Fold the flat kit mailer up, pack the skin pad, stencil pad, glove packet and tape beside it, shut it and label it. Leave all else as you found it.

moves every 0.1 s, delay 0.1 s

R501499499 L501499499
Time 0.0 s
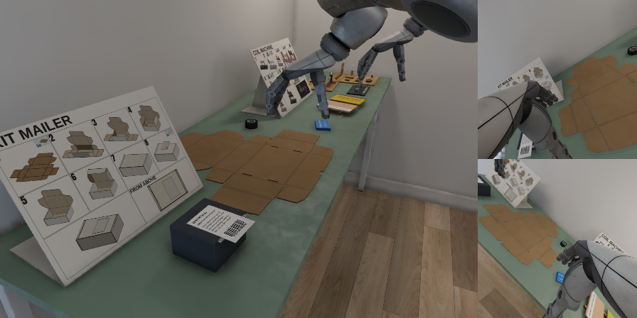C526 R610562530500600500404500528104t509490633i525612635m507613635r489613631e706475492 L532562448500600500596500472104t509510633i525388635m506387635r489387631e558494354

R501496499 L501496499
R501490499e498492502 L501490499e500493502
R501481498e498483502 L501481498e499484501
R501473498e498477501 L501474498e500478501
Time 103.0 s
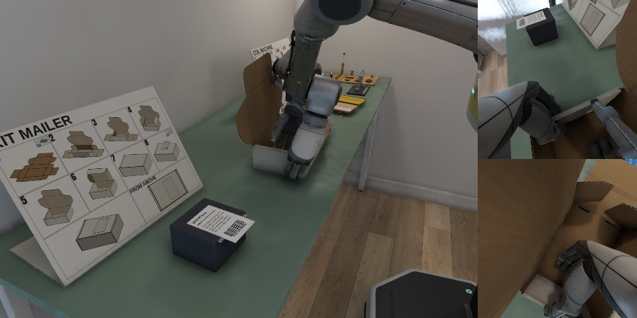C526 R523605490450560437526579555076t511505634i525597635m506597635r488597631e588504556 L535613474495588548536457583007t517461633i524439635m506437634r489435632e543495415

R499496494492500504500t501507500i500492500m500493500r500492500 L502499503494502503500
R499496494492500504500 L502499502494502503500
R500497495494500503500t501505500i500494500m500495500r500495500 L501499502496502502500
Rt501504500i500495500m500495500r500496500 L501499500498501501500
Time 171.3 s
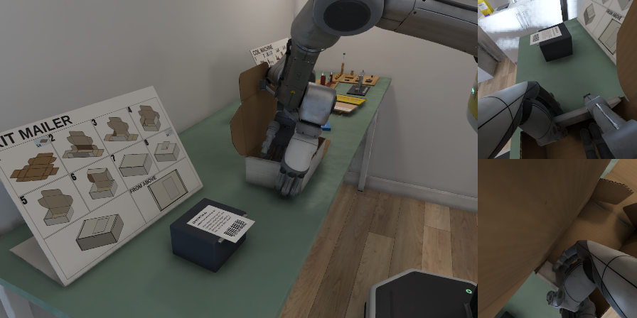C526 R514602466455548425513587548048t514520634i525585635m506584635r489585632e582507542 L526614454487592538530467589022t515469635i525431635m507430636r489430631e541498402

R508469508t500501500i500499500m500499500r500499500
R516465518501501499500t501505500i500495500m500496500r500495500
R525472529501501496500t501509501i500492500m500492500r500492500 Lt500501500i500499501m500499500r500499500
R533483539501502494500t501509501i500490500m500490500r500490500e522480534 Lt499505500i500495500m500496499r500495500
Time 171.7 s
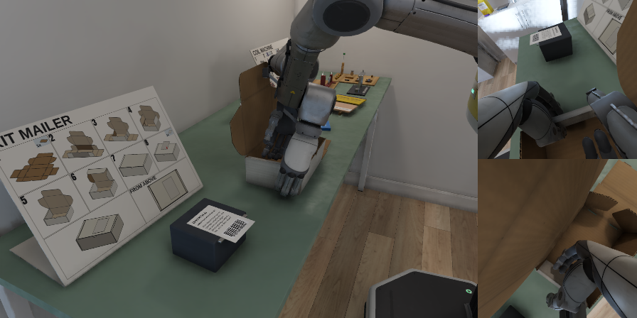C526 R517592469454549426514586548047t514520634i525583635m506583635r489584632e586499547 L526614454487592538530467589021t516468634i525431635m507430636r489430631e541498402

R537491547502502493500t500503500i500495500m500495500r500495500 L501499501t499508500i500492500m500492500r500492500
R537497551502502494500t501503500i500496500m500496500r500496500 Lt498510500i500490500m500490500r500490500
R535500554501501495500t500505499i500497500m500499500
R532503556501500497500t500499500i500499500r500499500
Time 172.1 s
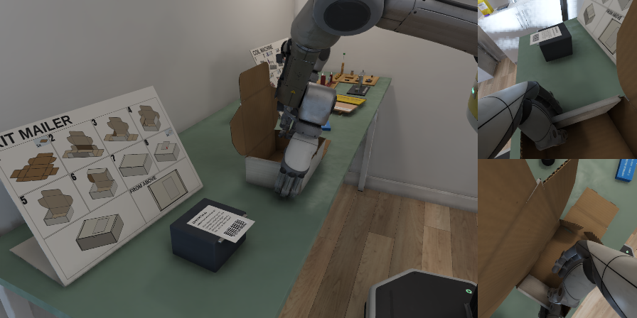C526 R530588487456554428522584550031t515527634i525574635m506574635r489575632e596490561 L526614454487592538530467589037t514476634i525422635m507422635r489422631e541498402

R530504558t500501500i500499500r500499500e536505544
R528505558t500499500m500499500e539507543
R527505556e540510540
R519504539e529509528
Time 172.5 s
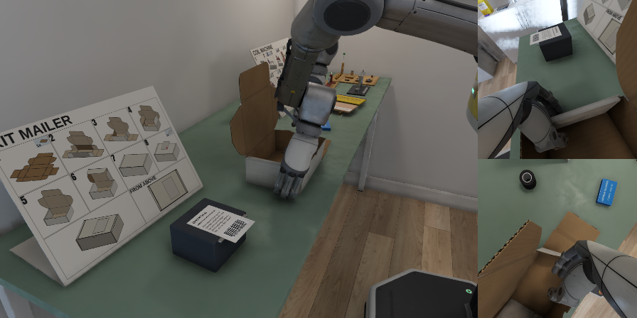C526 R542589510457556429524583550028t515529634i525572635m506573635r489573632e611491579 L526614454487592538530467589044t514479634i525419636m507419635r488418631e541498402

R509501517e512505511
hold
hold
hold
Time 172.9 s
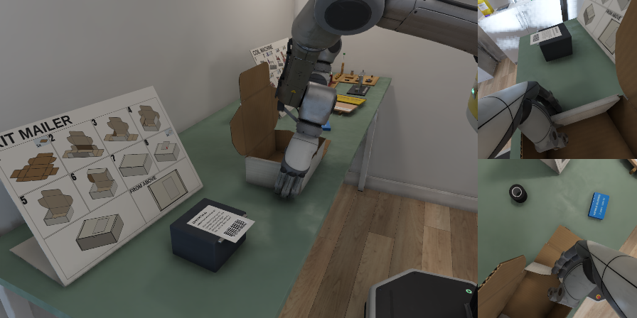C526 R547590521457556429524583550027t515529634i525572635m506572635r489573632e619492586 L526614455487592538530467590044t514479634i525419636m507419635r488418631e541498402

hold
hold
L502498499
hold
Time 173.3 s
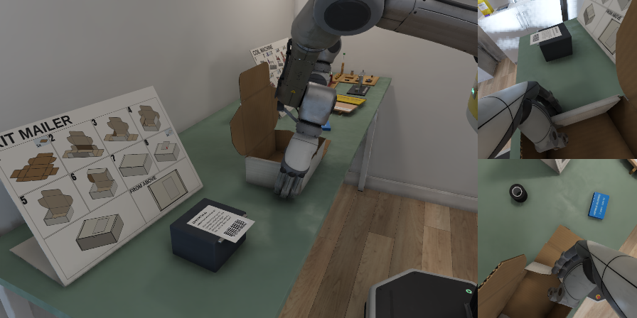C526 R547590521457556429524583551027t515529634i525572635m506572635r489573632e619492586 L526614455487592538530467589044t514479634i525419636m507419635r488418631e541498402

L501499499
hold
hold
L501478499e504486495
L501455499e510470488
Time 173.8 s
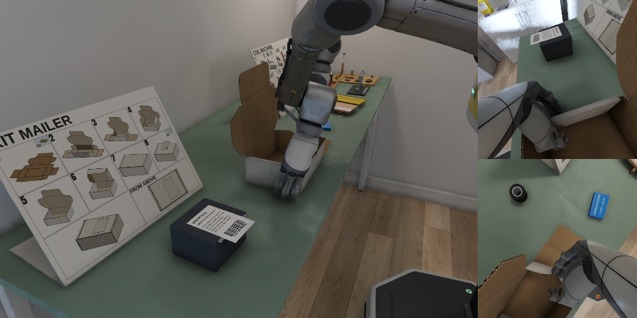C526 R547590521457556429524583551027t515529634i525572635m506572635r489573632e619492586 L527614454487592538530467589044t514479634i525419636m507419635r488418631e541498401

R502499500 L501442500e514463484
L502447501499502500500t500501500i500499500m500499500r500499500
L501463505497516502500t500503500i500498500m500498500r500498500
L500481510495531505500t500501500i500499500m500499500r500499500
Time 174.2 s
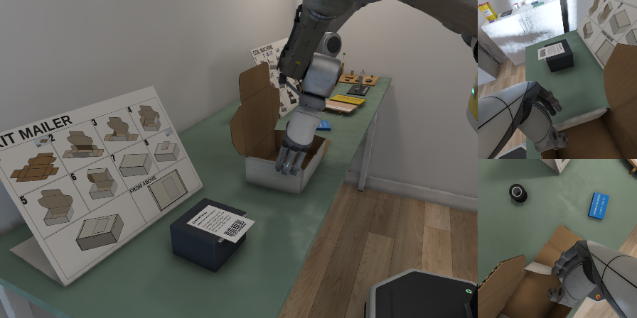C526 R547590521457556429524583551027t515529634i525572635m506572635r489573632e619492586 L527594454487592538531468589045t514480634i525419636m507419635r488418631e546484396

L501493512493541507500t499504500i500496500m500496500r500496500e504490505
L502497514493545508500t500501500i500499500m500499500r500499500e504491506
L503499514492546508500t499504500i500496500m500496500r500496500e503493504
L503500514492546508500t500501500i500499500m500499500r500499500e502495502
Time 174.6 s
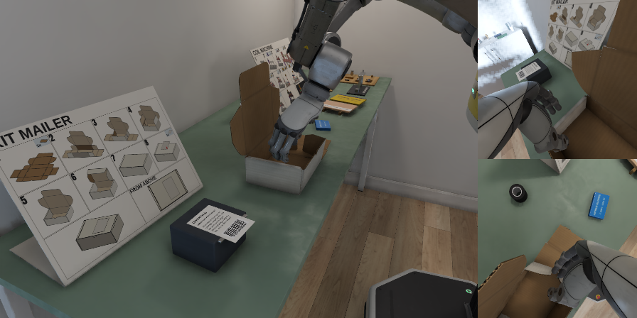C526 R547590521457556429524583550027t515529634i525572635m506572635r489573632e619492586 L527590459498594534574479564051t513483634i525416636m507415635r488415631e549479396

L503500514493546508500t499504500i500496500m500496500r500496500e502495501
L502500514493546508500t500501500i500499500m500499500r500499500e503494500
L503500514493546508500t499504500i500496500m500496500r500496500
R501499499 L503501514493546508500t500501500i500499500m500499500r500499500
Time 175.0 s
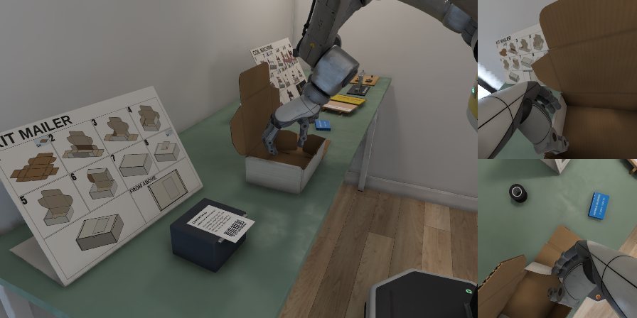C526 R547590521457556429524583551027t515529634i525572635m506572635r489573632e619492586 L528590465506598521600493506057t513486634i525413636m507412635r488412631e550476397

L504501514493545508500t499504500i500496500m500496500r500496500
L504503512493544507500t500501500i500499500m500499500r500499500e504491515
L504507512494541507500t499504500i500496500m500496500r500496500e503493522
L504514511495535506500t499507500i500493500m500493500r500493500e499502523
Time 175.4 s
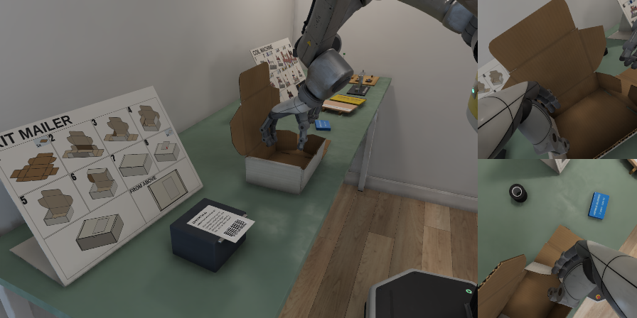C526 R547590521457556429524583551027t515529634i525572635m506572635r489573632e619492586 L529591470504600506584500445063t512489634i525409636m507409635r488409631e552473399

L503530508497522503500e487524513
R500501499 L501544503499509501500e475548496
R499511497 L500551499e472561487
R499523496 L500549498e476562483
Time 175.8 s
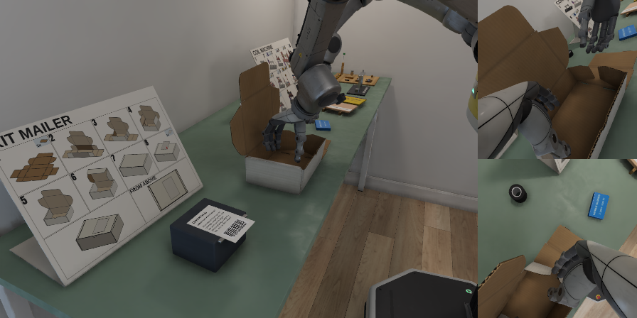C526 R547590521457556429524583550027t515529634i525572635m506572635r489573632e618492586 L530602473500600500560500420076t511495634i525403636m507402635r488402631e548481404

R499530496 L501538499e483553484
R500528497 L501524499
R501517498 L501512499
hold
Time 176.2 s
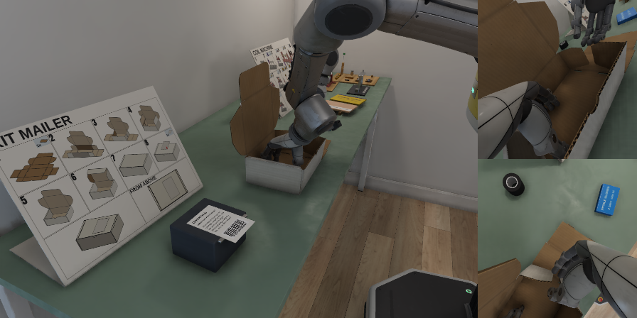C526 R546601519457556429524583550027t515529634i525572635m506572635r489573632e613498584 L529617474499600500560501420076t511496634i525403636m507404635r488402631e541499398

hold
R499501500
R499500498 Lm500498501
R495499490
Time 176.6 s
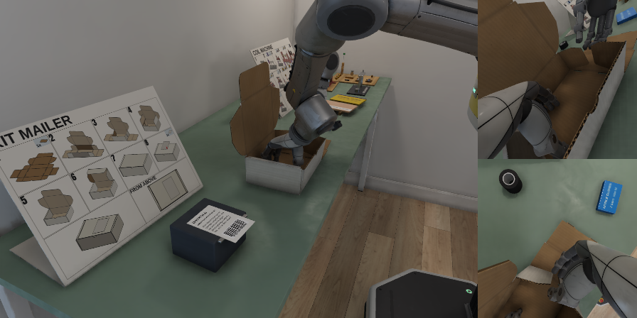C526 R546603519457556429524583550027t515529634i525572635m506572635r489573632e612499584 L530617474499600500560501420076t511496634i525403636m507403635r488402631e541500398

R491499481
R489500478 Lt500499499
R490499479 Lm500497501
R491499481 Lt500499500i501499500
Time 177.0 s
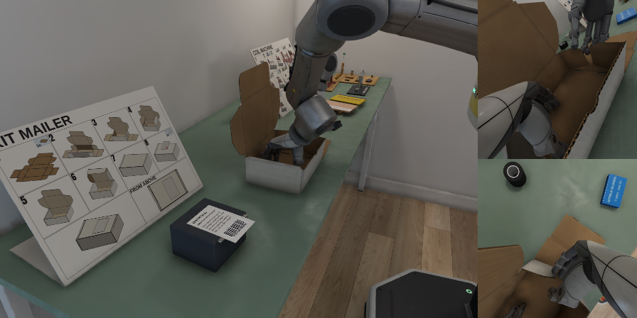C526 R543603514457556429524583551027t515529634i525572635m506572635r489573632e608499580 L530617474499600500560501420077t511496634i524403636m506404635r488402631e541500398

R493499485
R502498505 Lm500497502
R513497527500499500500
R523496544502493498500e533503531 Lt500498501
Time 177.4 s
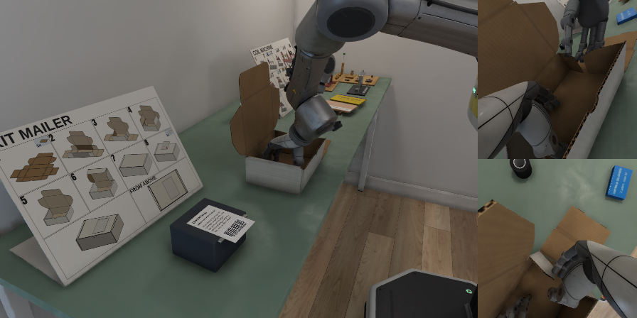C526 R541603509457556429524583551027t515529634i525572636m506572635r489573632e605499577 L530617474499600501560501420077t511496633i525403636m507403635r488402631e541500398

R527496551506486495500e535503530 Lm499496502
R527496553508482493500e533502525
R526498553509480493500e528500519
R526503553511479492500 Lm500495502
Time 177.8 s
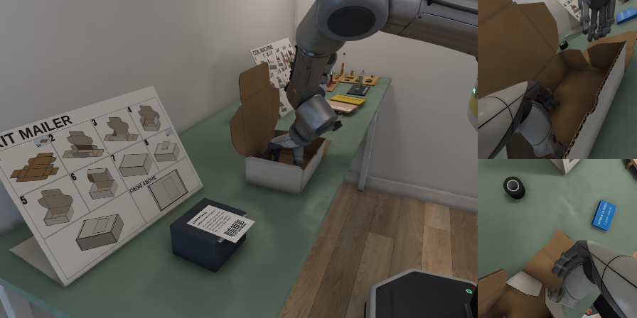C526 R550602526469561428521579558027t515529634i525572636m506572635r489573632e618499589 L530617474499600500560501420077t511496634i525402636m506404635r488402631e541500398

R524510549513479492500
R516522533508485494500 Li499500500m500494502
R508530517501491496500
R503524506 Lt500498500
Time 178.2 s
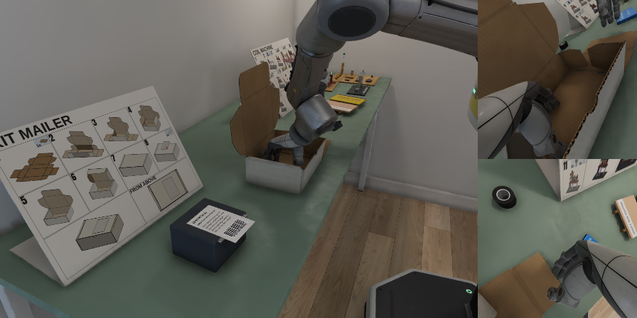C526 R562606548497574433509567573027t515529634i525572636m506572635r489573632e625500593 L530617474499600500559501420077t511496634i525402636m506404635r488402631e541500398

R500510502
Lm500493501
R500499499
Lt500497500m500493501
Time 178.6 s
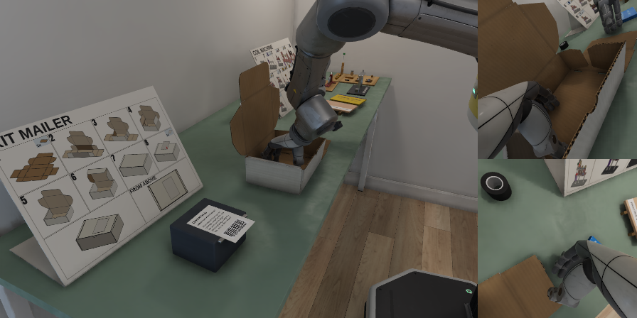C526 R563612550500573432508568573027t515529634i525572636m506572635r489573632e624505594 L530617474499600500560501420077t511496634i524402636m506403635r488402631e541500398

hold
R499500499
Lm500493502
R499500499 Li501501500
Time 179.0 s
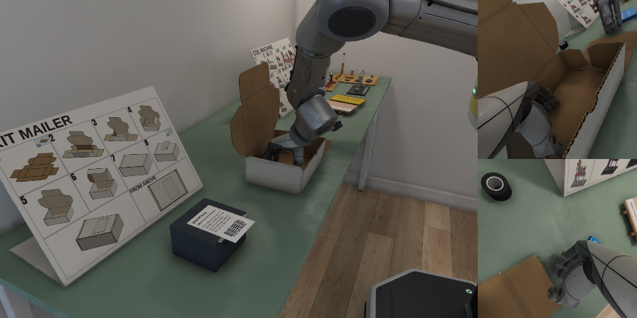C526 R562612550500573432508568573027t515529634i525572636m506572635r489573632e624505594 L530617474499600500560501420077t511496633i524402636m506403635r488402631e541500398

hold
Lm500492502
hold
R499503498 Lt500497501
R498508496500500501500 Li499500500
R497509493
